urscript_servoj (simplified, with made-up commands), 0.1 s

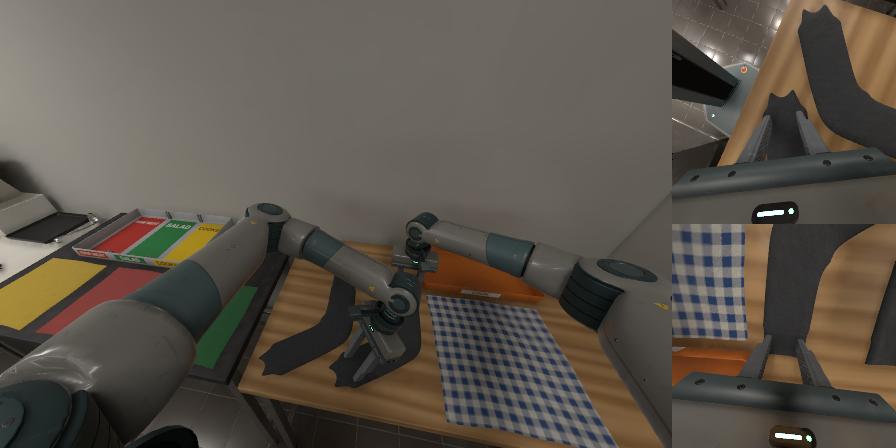R joints 81 13 -96 74 -97 80 -124, 676 -29 845, 0 0 -100, -11 99 0, 46. L joints 78 16 -103 114 -90 94 -129, 392 72 846, -25 28 -93, 75 66 0, 46. Torso joints 729. Base. Camera 139 30 1470, 76 27 -59, 34 -94 0
right: servoj([1.4053, 0.2303, -1.6749, 1.2950, -1.6932, 1.3914, -2.1689])
right: rq_move(163)
left: servoj([1.3686, 0.2839, -1.7900, 1.9928, -1.5684, 1.6487, -2.2543])
left: rq_move(163)
set_torso([0.729])
set_base([0.000, 0.000, 0.0000])

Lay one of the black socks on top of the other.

right: servoj([1.3886, 0.2254, -1.6825, 1.2826, -1.7048, 1.3742, -2.1748])
left: servoj([1.3515, 0.2903, -1.8061, 1.9943, -1.5936, 1.6368, -2.2571])
set_base([0.000, 0.000, 0.0001])
